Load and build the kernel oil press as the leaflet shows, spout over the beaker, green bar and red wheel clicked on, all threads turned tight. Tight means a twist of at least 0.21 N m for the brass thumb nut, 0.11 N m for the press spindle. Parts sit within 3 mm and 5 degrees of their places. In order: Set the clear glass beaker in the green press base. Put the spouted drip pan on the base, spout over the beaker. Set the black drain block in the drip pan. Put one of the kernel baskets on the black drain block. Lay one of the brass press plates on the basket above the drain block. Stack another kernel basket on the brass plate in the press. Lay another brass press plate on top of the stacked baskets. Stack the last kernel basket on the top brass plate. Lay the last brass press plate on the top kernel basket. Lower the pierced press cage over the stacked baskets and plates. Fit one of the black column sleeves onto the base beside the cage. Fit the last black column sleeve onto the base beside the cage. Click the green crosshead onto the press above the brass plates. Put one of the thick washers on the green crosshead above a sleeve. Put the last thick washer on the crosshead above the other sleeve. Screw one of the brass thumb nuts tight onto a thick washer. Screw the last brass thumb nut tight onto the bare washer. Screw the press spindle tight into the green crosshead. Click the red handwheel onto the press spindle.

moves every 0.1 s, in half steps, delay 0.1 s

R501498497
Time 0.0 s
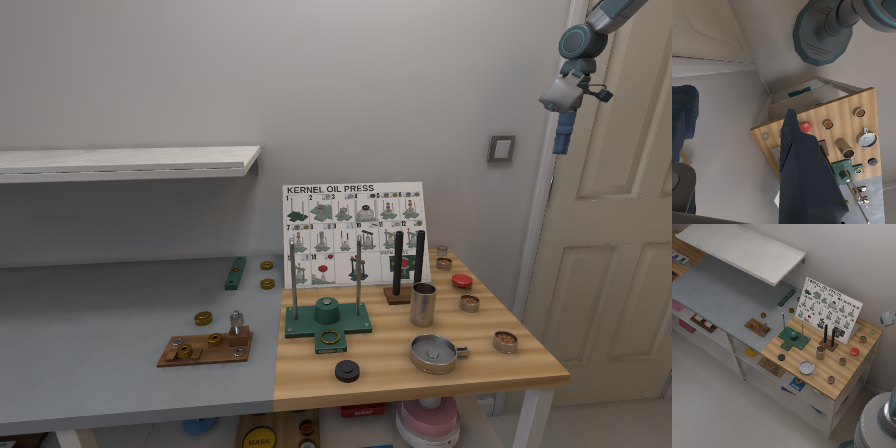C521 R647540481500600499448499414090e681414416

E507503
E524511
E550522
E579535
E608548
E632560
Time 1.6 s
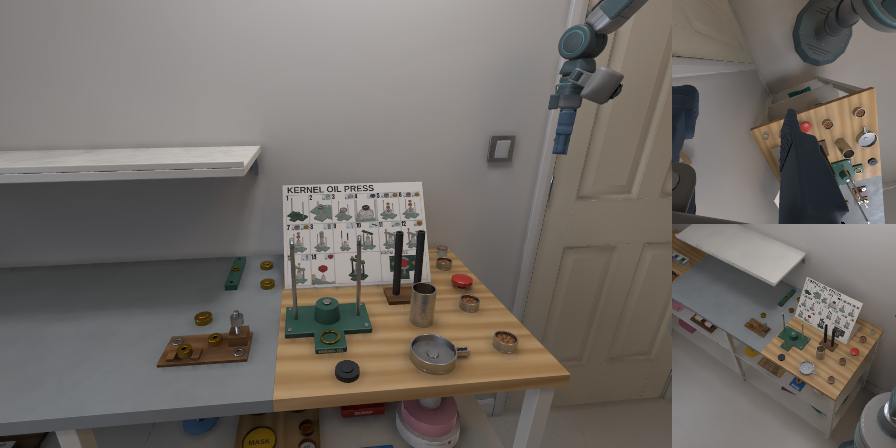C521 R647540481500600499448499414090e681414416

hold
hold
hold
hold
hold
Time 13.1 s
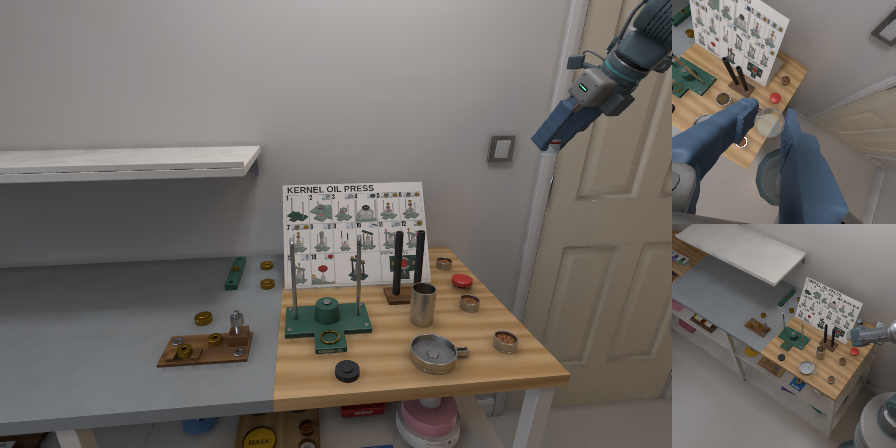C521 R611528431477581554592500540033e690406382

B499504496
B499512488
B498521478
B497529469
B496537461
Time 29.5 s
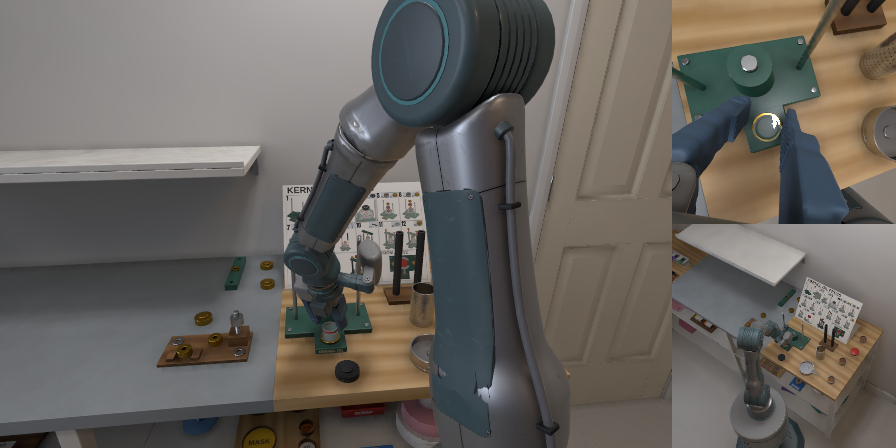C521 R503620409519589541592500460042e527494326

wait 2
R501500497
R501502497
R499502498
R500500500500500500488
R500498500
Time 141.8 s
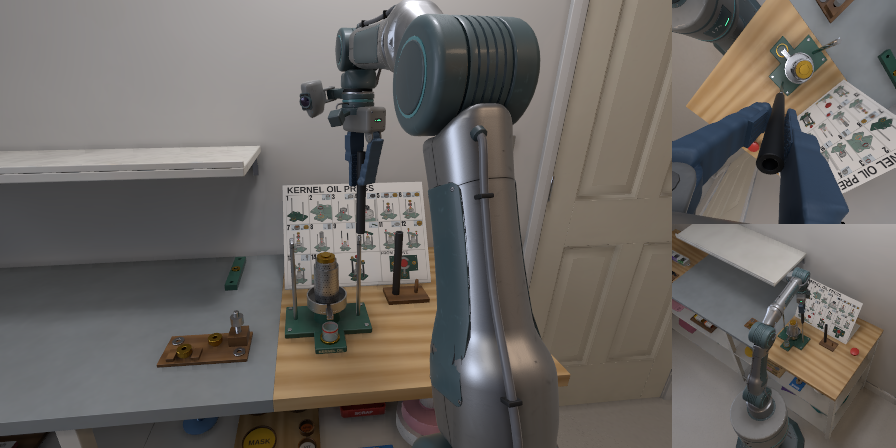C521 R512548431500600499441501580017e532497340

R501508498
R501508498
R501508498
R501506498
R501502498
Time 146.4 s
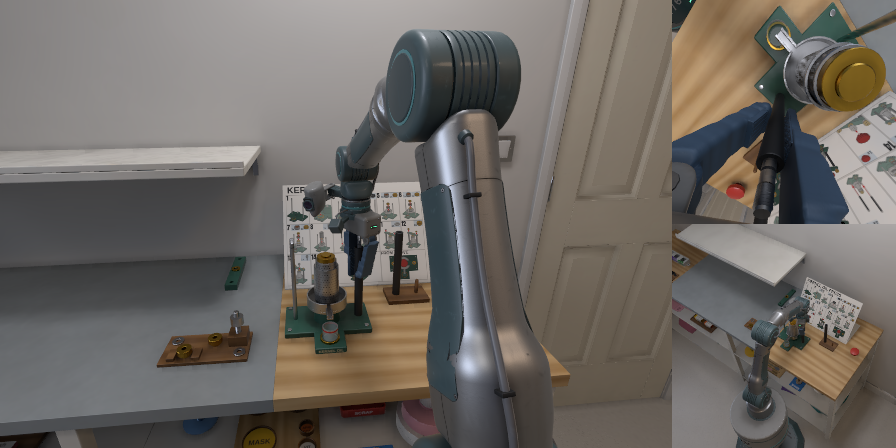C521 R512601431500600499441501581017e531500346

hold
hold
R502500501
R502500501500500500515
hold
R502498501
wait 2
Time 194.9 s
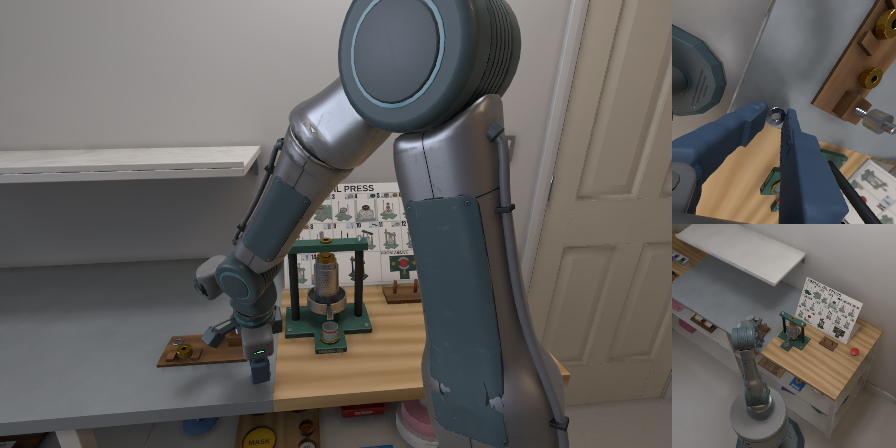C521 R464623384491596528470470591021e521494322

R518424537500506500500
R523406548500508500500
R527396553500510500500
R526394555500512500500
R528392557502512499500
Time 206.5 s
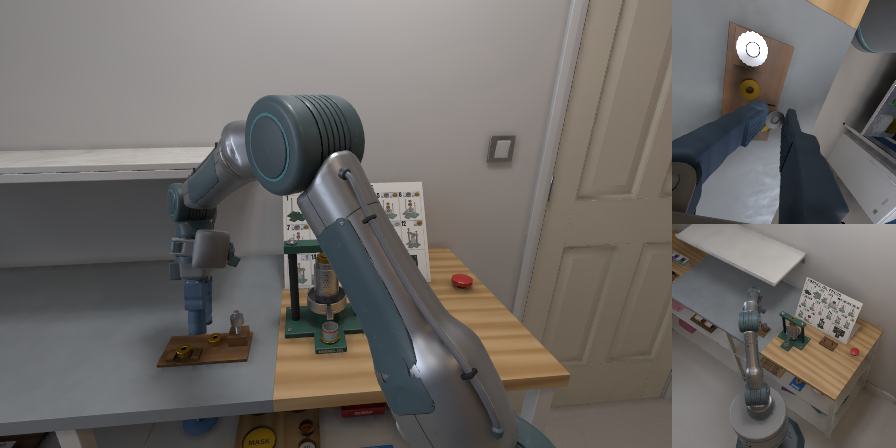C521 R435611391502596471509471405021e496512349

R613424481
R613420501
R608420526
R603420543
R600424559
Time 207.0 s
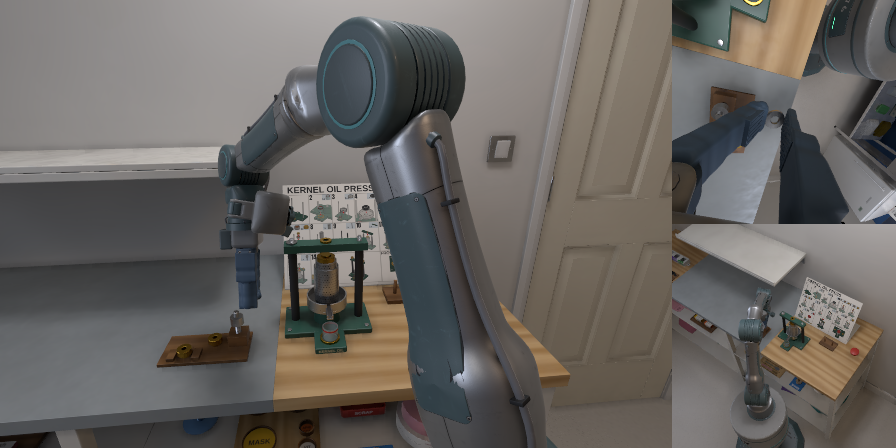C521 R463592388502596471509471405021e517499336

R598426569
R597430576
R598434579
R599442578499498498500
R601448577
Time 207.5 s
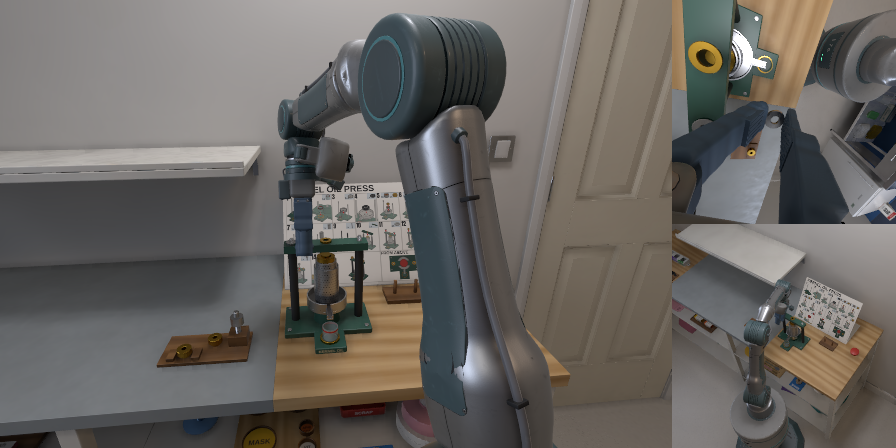C521 R488574406502595470510470405021e525498340

R600462576
R591478569
R566504548
R540520527
R519518511
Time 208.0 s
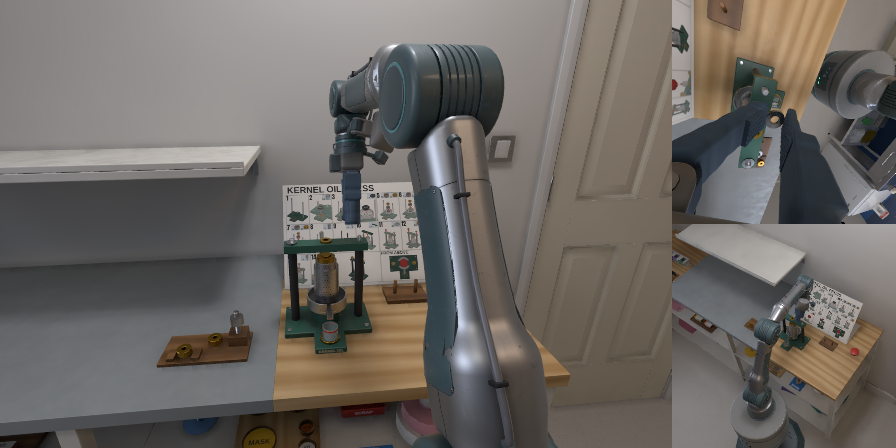C521 R510567424502595469510469405021e530502351

R506506504
hold
hold
hold
hold
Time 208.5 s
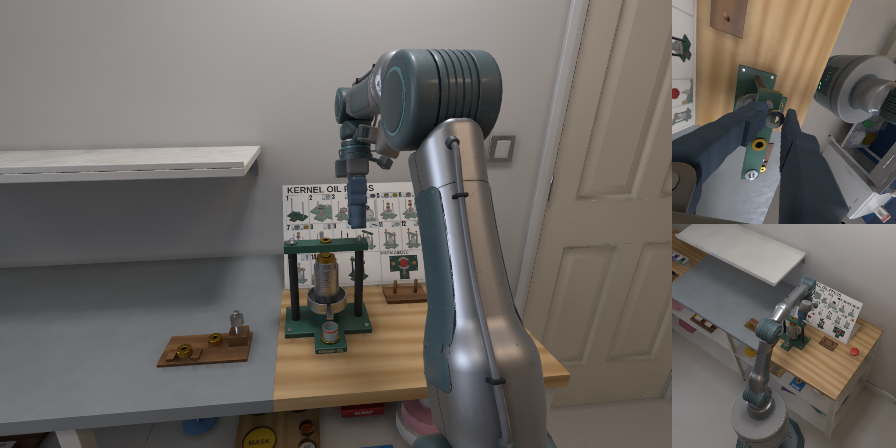C521 R513570426503595470510470405021e530503352

R499498498
hold
R499498498
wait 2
R509512500
R515526504
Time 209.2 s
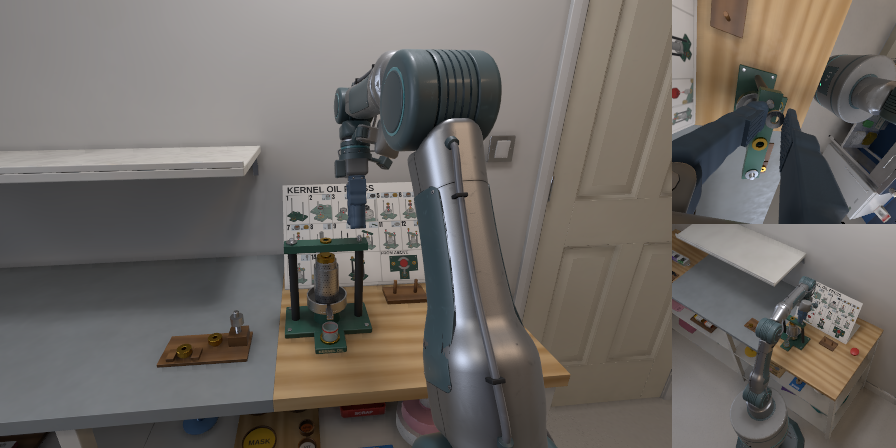C521 R512570426503595470510470405021e530503352

R515526504
R504514500
R498508496
R497506495
R498508496
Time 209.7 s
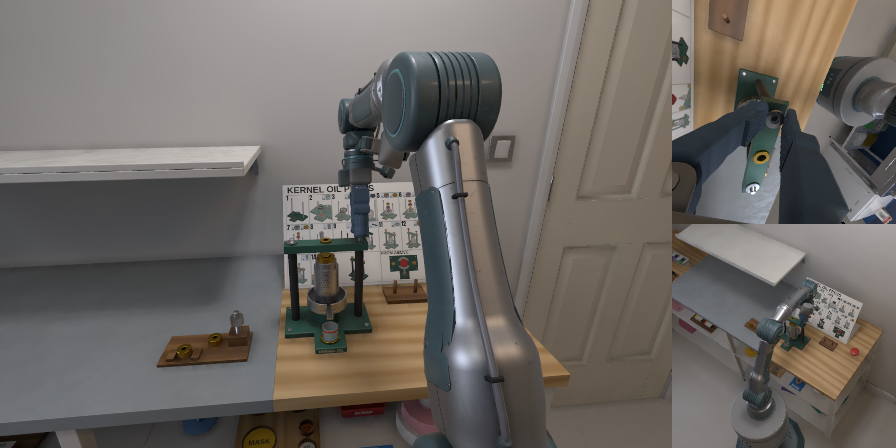C521 R514576426503595470510470405021e531503353

R501510497
hold
hold
hold
R502498499500500500507
hold
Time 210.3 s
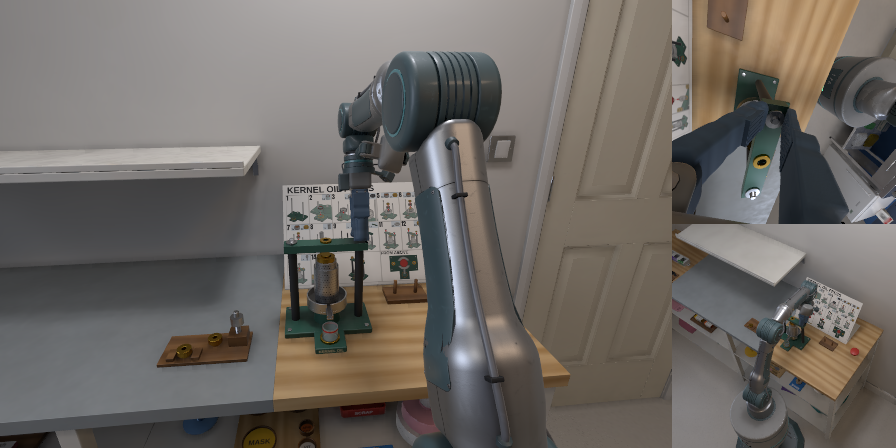C521 R514577426503595470510470405021e531503353

hold
hold
hold
R500498496
R499498494
hold
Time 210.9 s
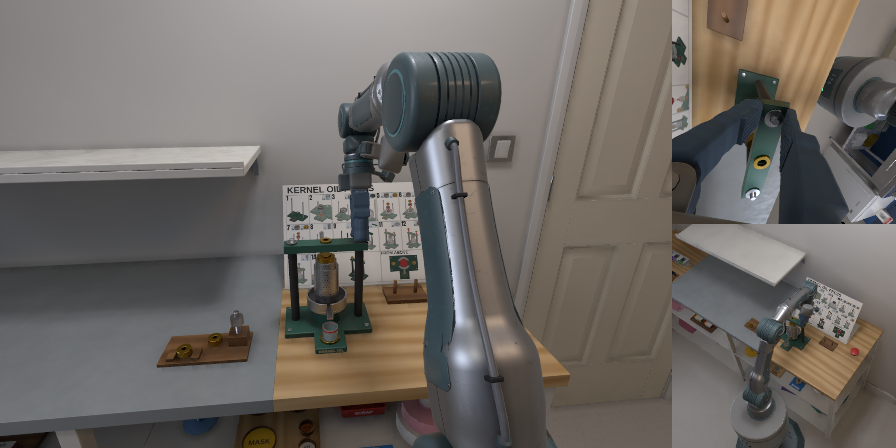C521 R514578426503595470510469405028e531503353

hold
hold
R501476497
R498454496
R481452487
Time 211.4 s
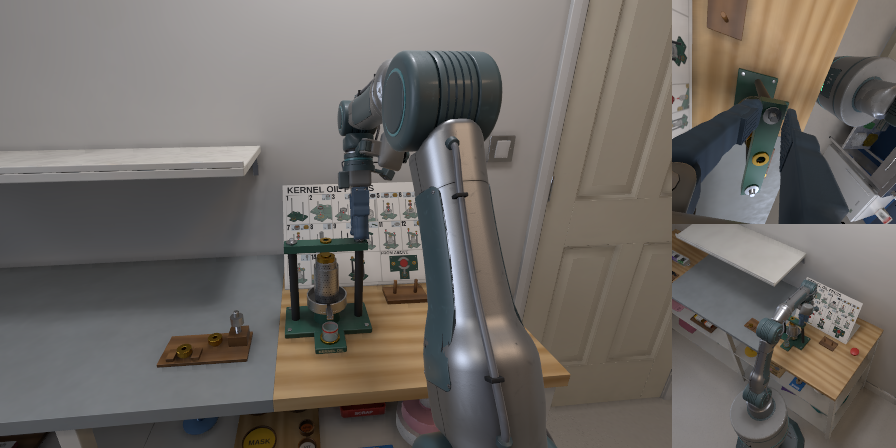C521 R514575426503595470510469405028e531503353

R456464476503498501511
R427470461
R406472445505498502500
R394486435508496503500
R391502431511494504500
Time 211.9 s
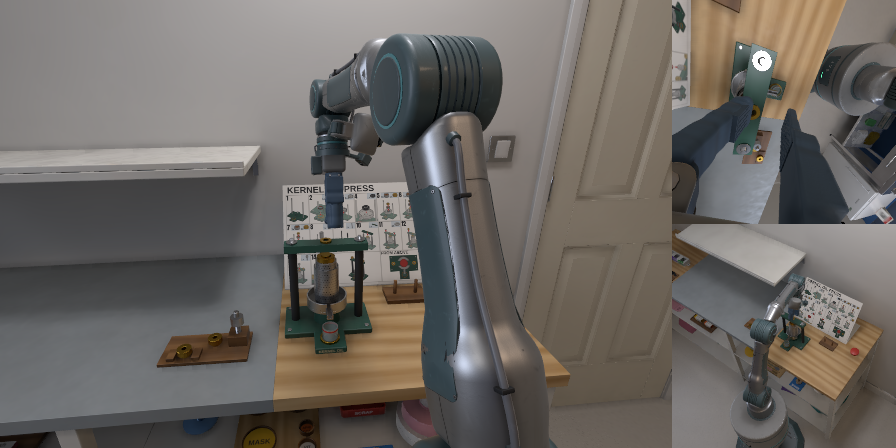C521 R497566417503596473512473405039e527500346

R389522434511494503500
R391536439509494504500
R395552449509496504500
R398562455512498504500
R401574462512500504500
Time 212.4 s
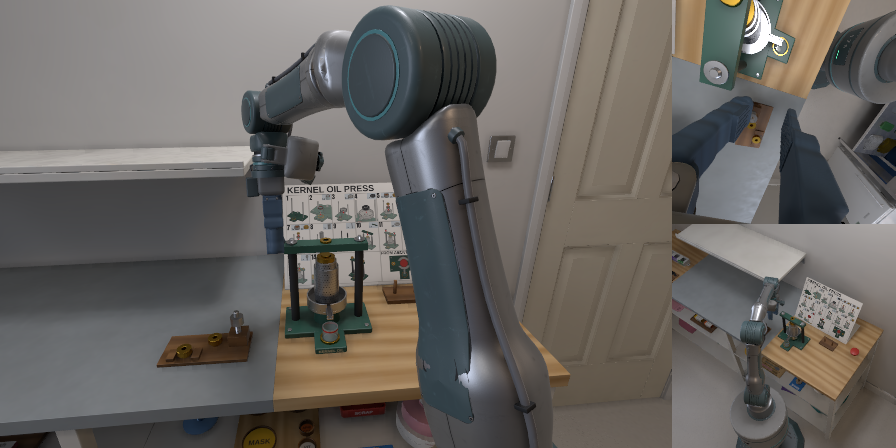C521 R469575402503598482517482403039e521497335

R403580467511502504500
R406586474511504503500
R409590479511504503500
R410594482510506503500
R412596485511506502500
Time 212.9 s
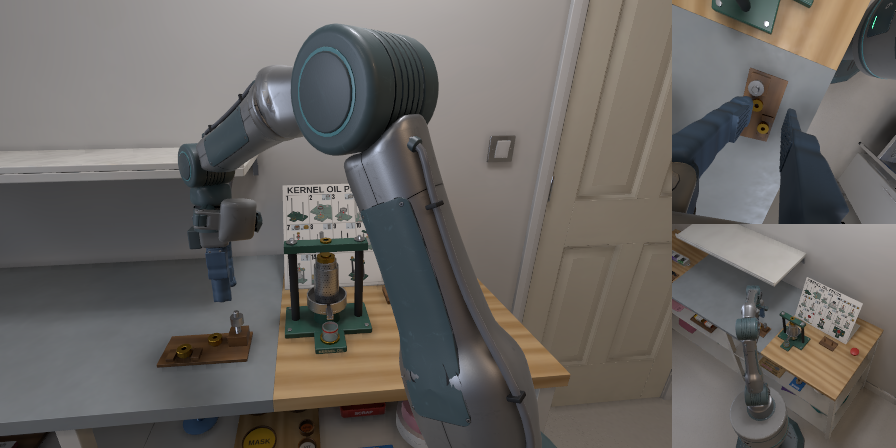C521 R444597394502600493515492401039e510501336

R414594486510506503500
R420590489509504504500
R438574490
R458552494504500503500
R480526499
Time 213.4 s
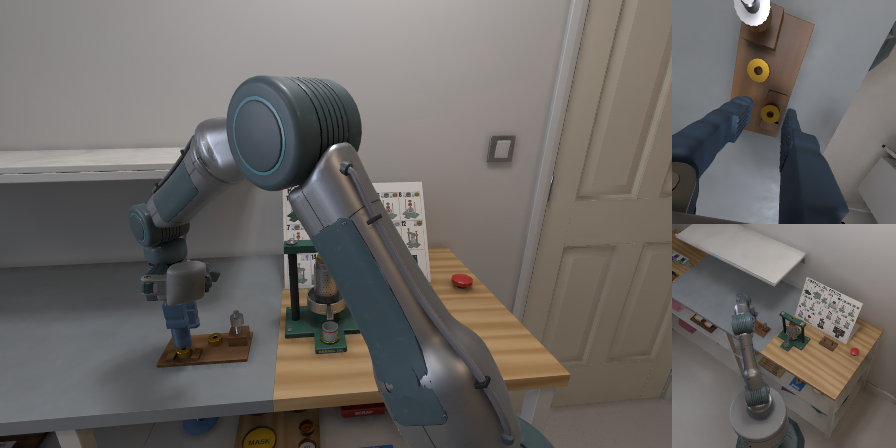C521 R424620391501600499511499401039e493510341

R494508499502500502500
hold
hold
R504508498
R506518498
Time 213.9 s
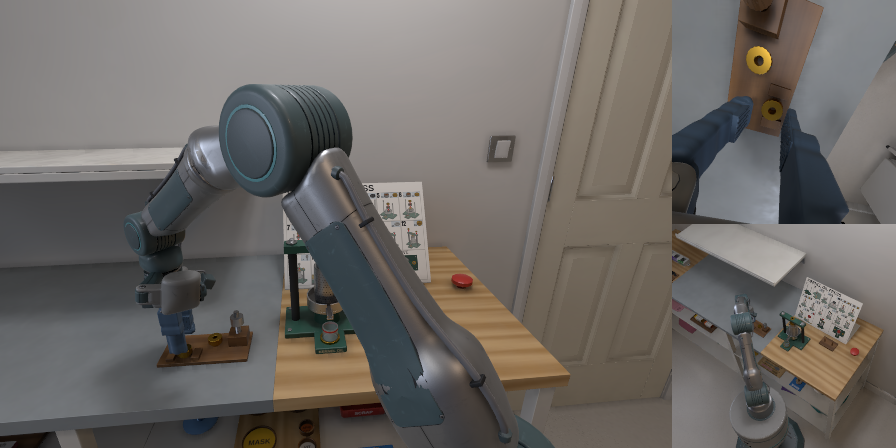C521 R423622391500600500511500401039e491511342

R504524498
R502524498
R502518500
R502512502
hold
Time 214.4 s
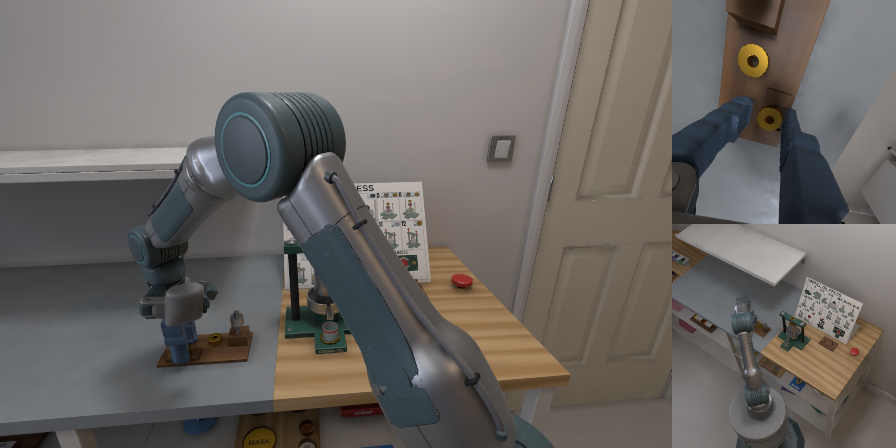C521 R423628391500600500511500401039e489513343

R502500500500500500479
R502496500
hold
hold
hold
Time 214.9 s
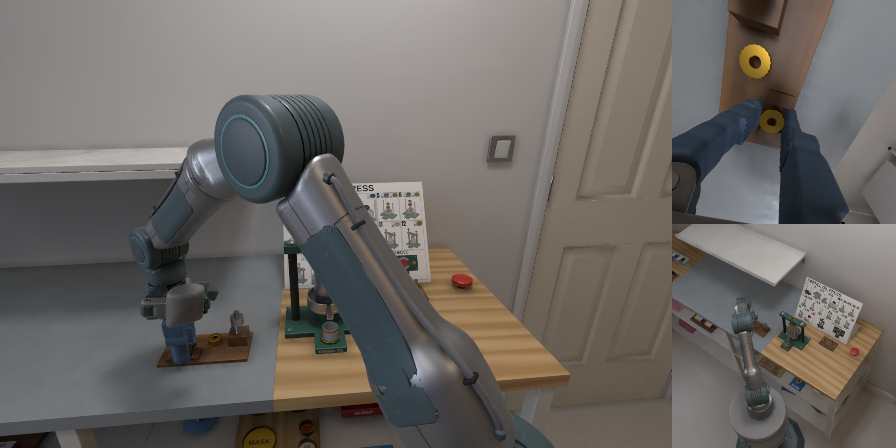C521 R423629392500600500511500401028e489514344

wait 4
R504496498
hold
R502496498
hold
R502494498
R502486498
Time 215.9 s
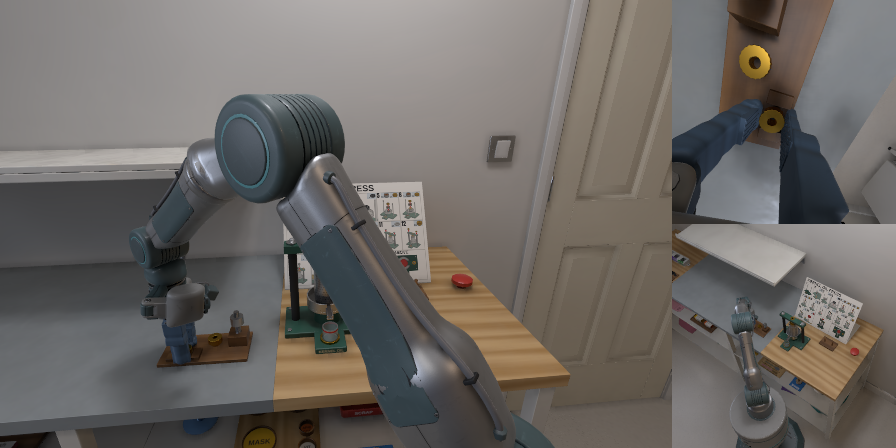C521 R423629392500600500511500401028e489514344

R504472498
R516450501500494500500
R534430505500484500500
R561416510500474500500
R587412514500466500500
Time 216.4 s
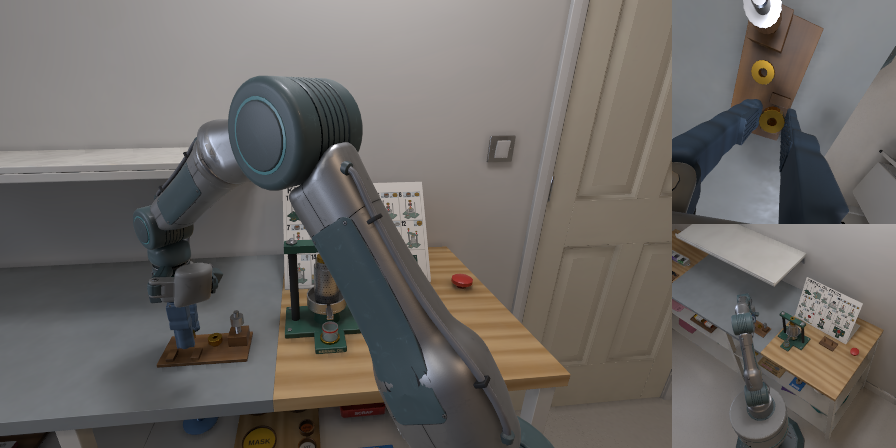C521 R428618392500600500519500402028e493510341

R601416517500460500500
R605424518500458498500
R607430520501456496500
R608434521502452496500
R610434523501450498500
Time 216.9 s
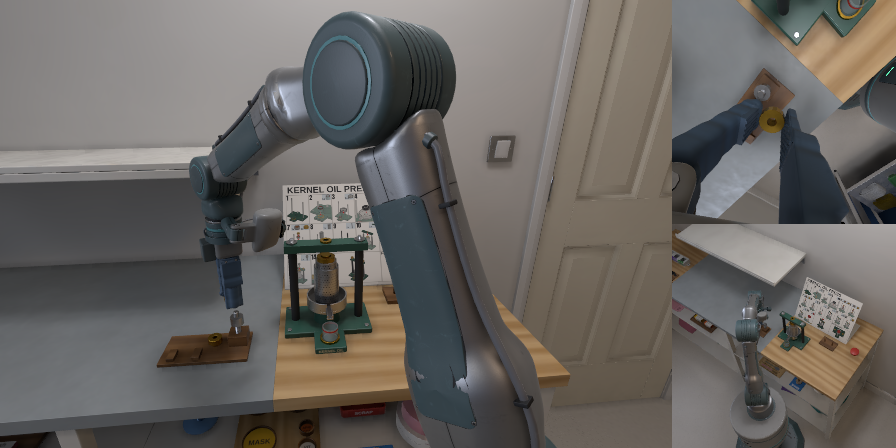C521 R453598398499600500554500416028e513499334

R607436524499450497500
R607434528500452497500
R606436530500452497500
R605436536502450499500
R603438544502452499500
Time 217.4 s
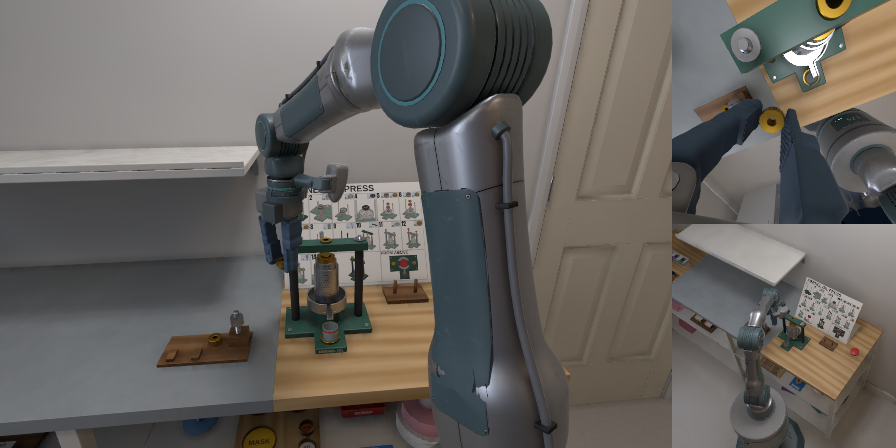C521 R480582405499600499585500447028e527494326

R603448554501454497500
R605458563501456497500
R605470568501460497500
R603476566501464498500
R584484555502472498500
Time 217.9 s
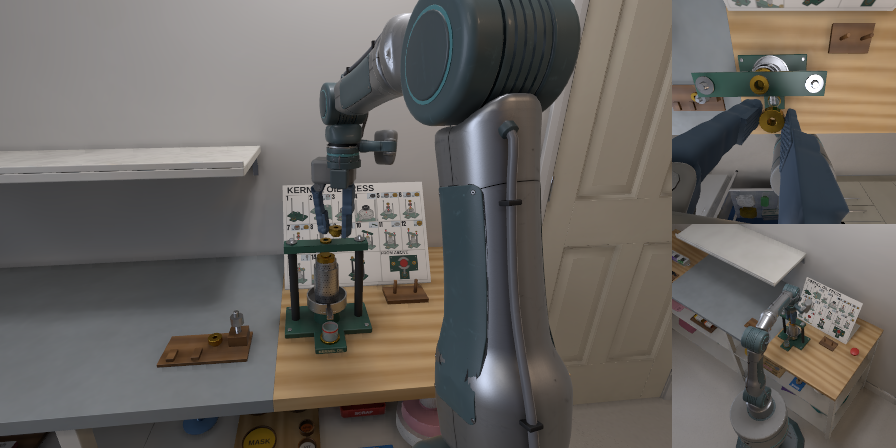C521 R507571420499600499599501484028e533494329

R560490540502482498500
R532494519
hold
R500496500500500500500
hold
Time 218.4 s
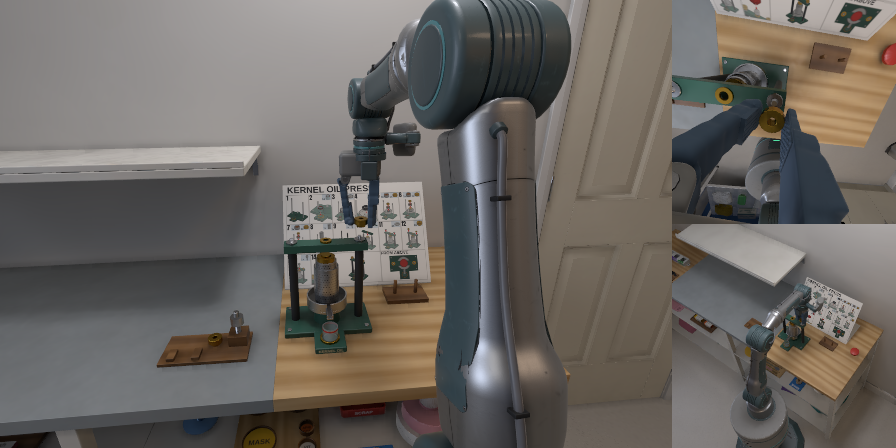C521 R518569427500600500600500495028e535495334

hold
hold
hold
R500500498
hold
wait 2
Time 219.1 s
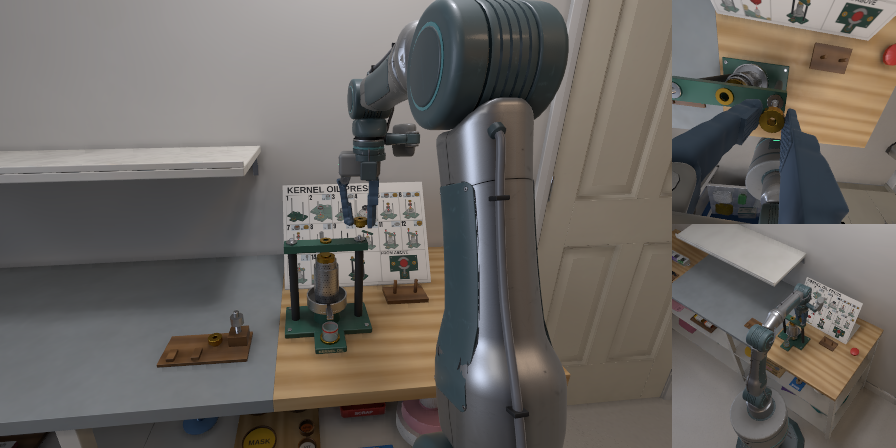C521 R517569428500600499600500495028e535496335

R498512504
R498524512
R498524510
R500514504
R500506496
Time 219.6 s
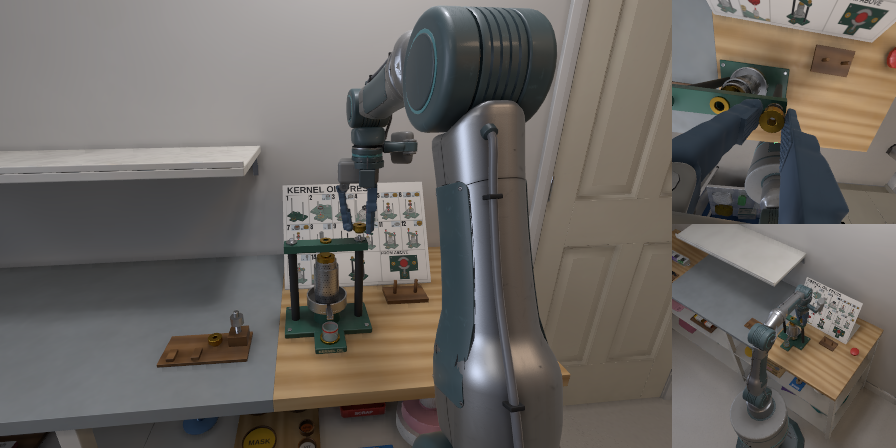C521 R517574430500600499600500495028e534496337

R502506494
R502504496
R500502498
hold
R500498498
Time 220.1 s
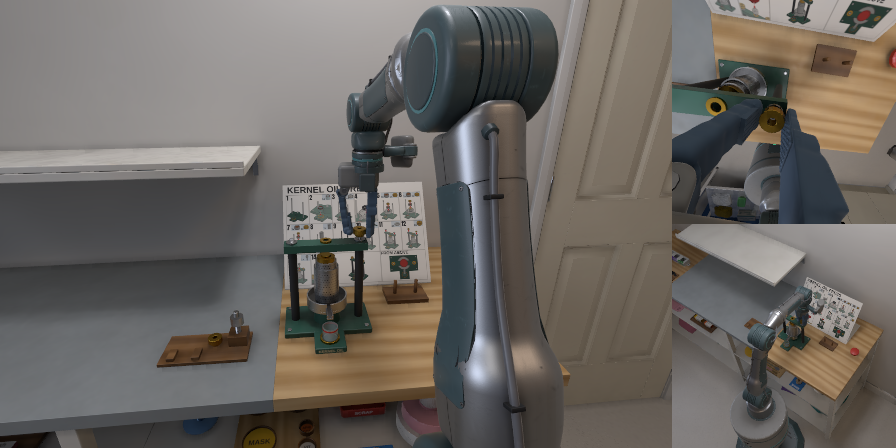C521 R517576429500600499600500495028e534496337

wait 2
R500498496502524500500
R500500492502554500500
R497500488500586502500
R493500487500608502500
R490500487501620502500
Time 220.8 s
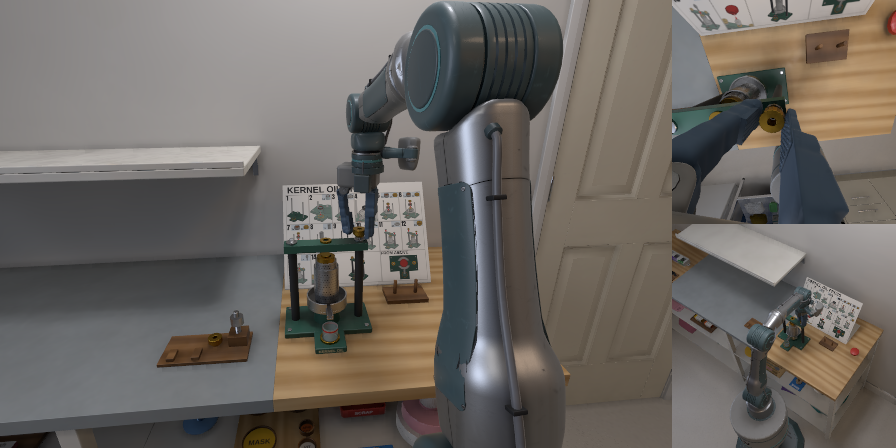C521 R517576428500600500592500461028e534496336

R488500489501624502500
R485500492500624503500
R485500494501622503500
R486500498501622502500
R486500501502624502500
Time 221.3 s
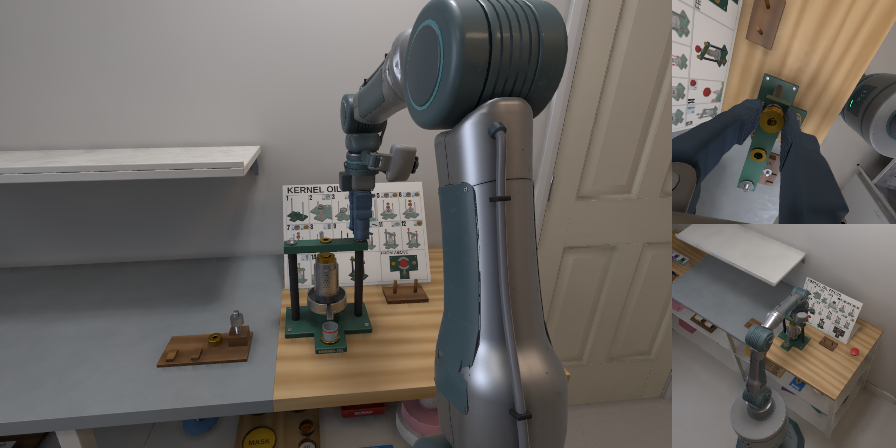C521 R514576426500600500507500400028e534495334

R487500505503624504500
R488500508503622503500
R490500510501622502500
R493500512502624501500
R497500514502624501500
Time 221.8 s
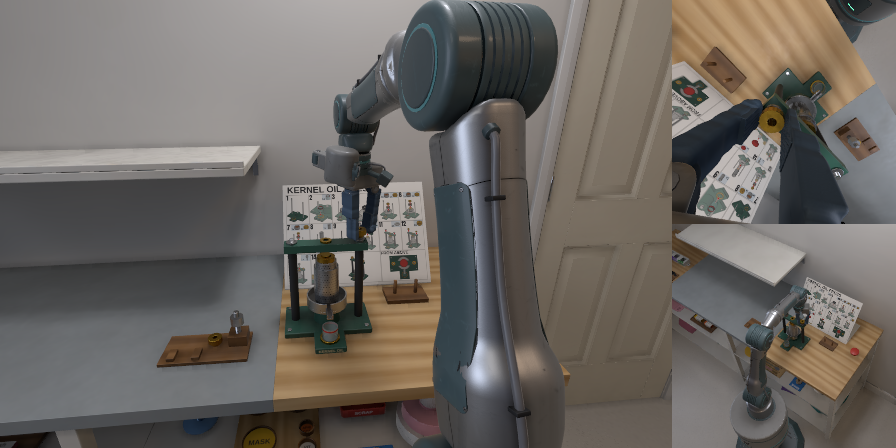C521 R510576428500600500414500449028e533496336

R500500515501622502500
R504500514502622502500
R507500513502624502500
R509500511503624501500
R512500509504624502500
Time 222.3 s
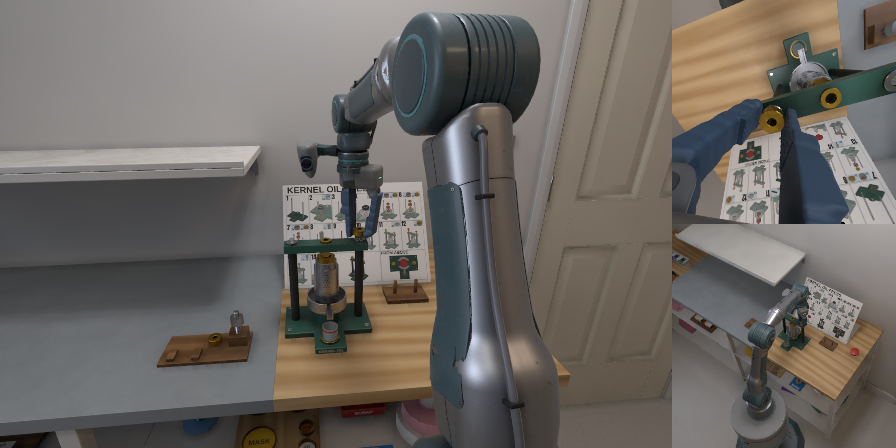C521 R510576431501600500417501555028e532497340

R513500506504622501500
R514500503504622500500
R515500500502624501500
R516500497502624500500
R515500494502624500500
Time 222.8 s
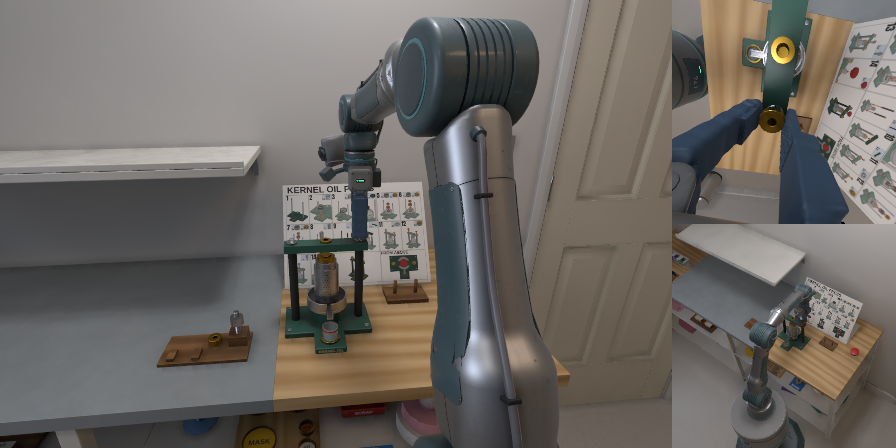C521 R514576433500600499512501599028e533498341

R514500491502620499500
R509500492502598499500
R506500491501572499500
R503496495501540498500
R502492497
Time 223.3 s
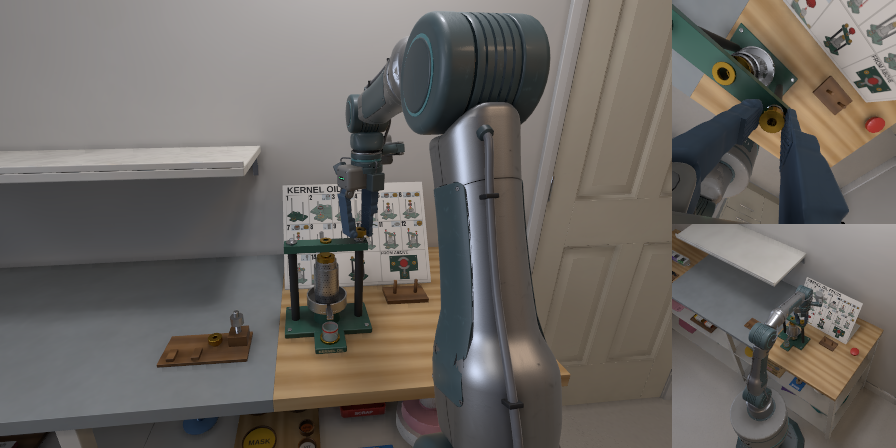C521 R516576431500600499587501549028e534497339

hold
hold
R499496502501476498510
R498498504500446500509
R495498509500414500500
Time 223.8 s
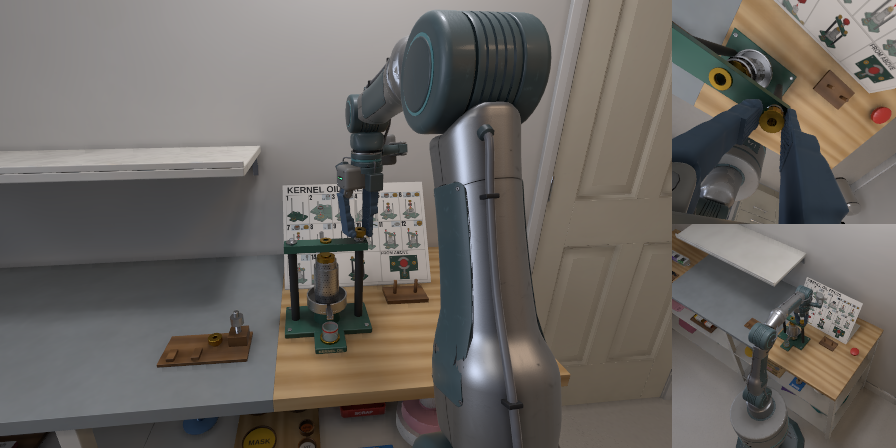C521 R517576431500600499588500548028e534497339

R491498508501392498500
R487498507501380499500
R485498502500378500500
R485498498500378500500
R484498495500378498500
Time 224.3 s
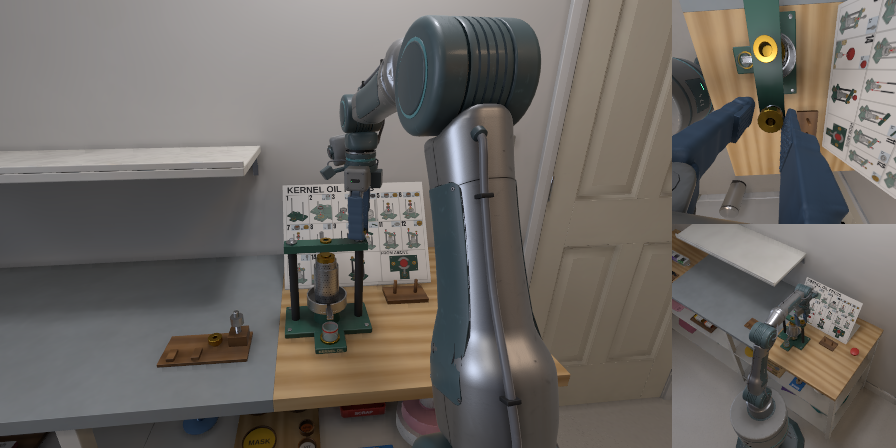C521 R514576433501600500512500599037e533498341

R485498492498378498500
R485498488498378499500
R490498486497378501500
R494496483500376500500
R497498481500376500500
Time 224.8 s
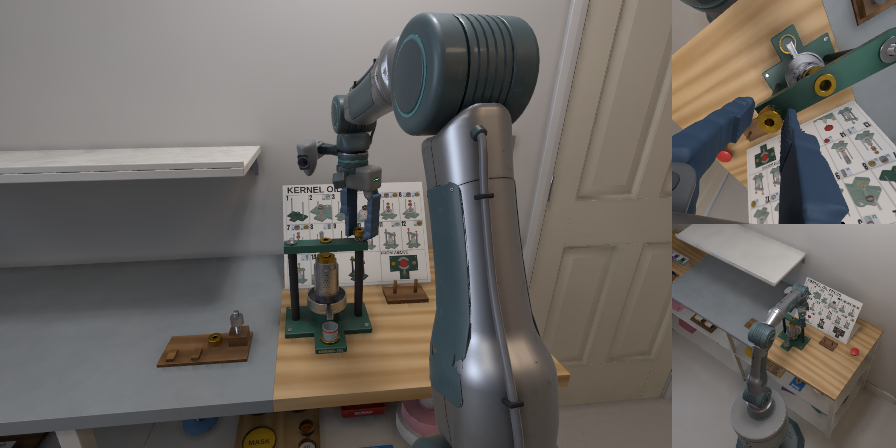C521 R510576432501600501417500556037e532497339

R498498479497378499500
R503498481498378498500
R507498484498378498500
R511498484501378498500
R512498486498378499500
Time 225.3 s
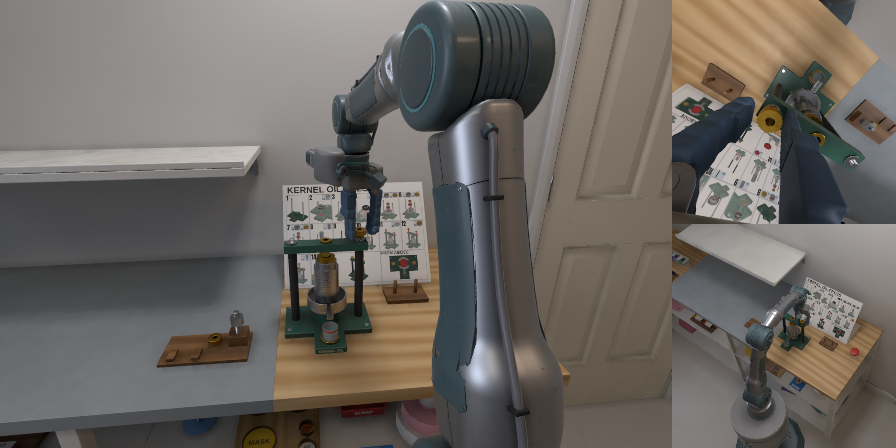C521 R510576427499600501413500450037e533496335

R514496489498378499500
R517498492499378498500
R518498496501378497500
R518498498502378498500
R518498502500378498500
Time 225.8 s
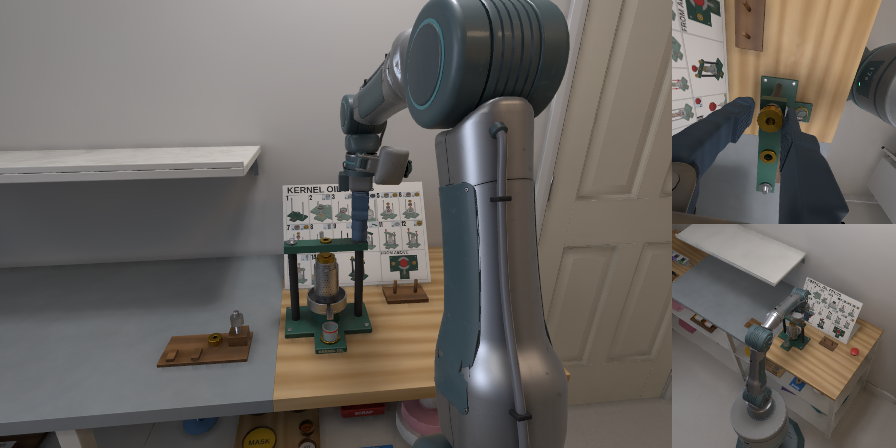C521 R514576425499600500506500400037e534495334

R515498507500376498500
R512498513501376498500
R508496512501382498500
R504498509499402498500
R502498505500432500482
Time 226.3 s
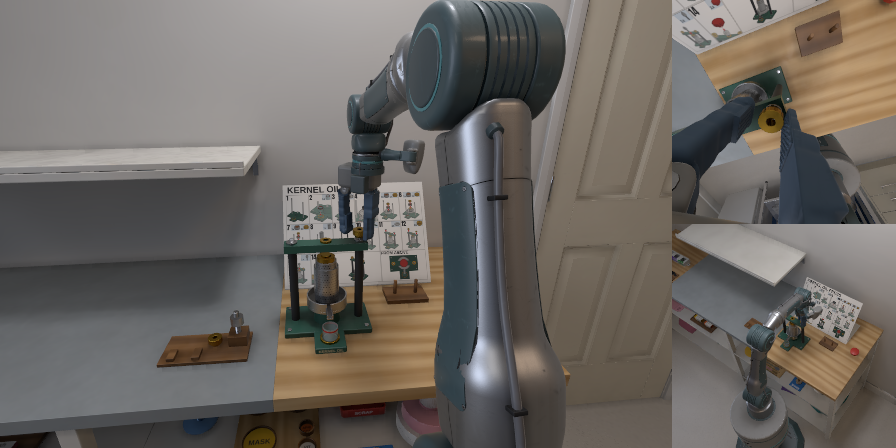C521 R517576428499600499592500460037e534496336

R500498500502486500500
R497496494502538500500
R496498488502582500500
R492498485500610502500
R490498487501622502500
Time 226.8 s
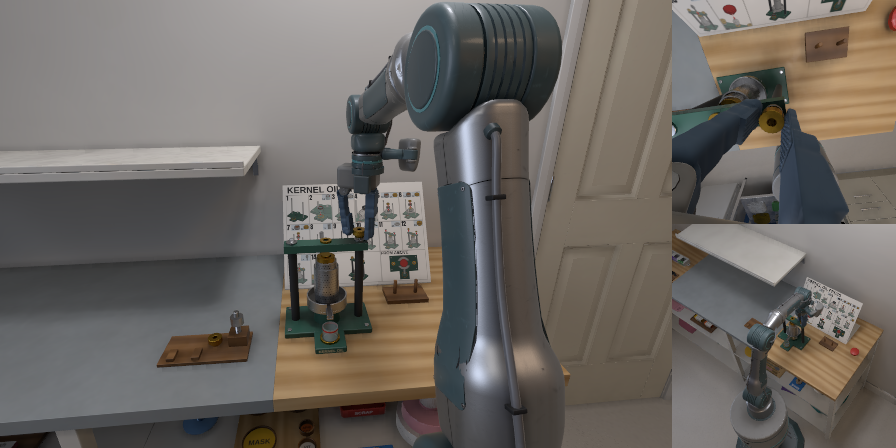C521 R517576428500600500591500459029e534496336

R489496488500622503500
R487496491500622503500
R485496494501622503500
R484496498501624502500
R486496502502624502500
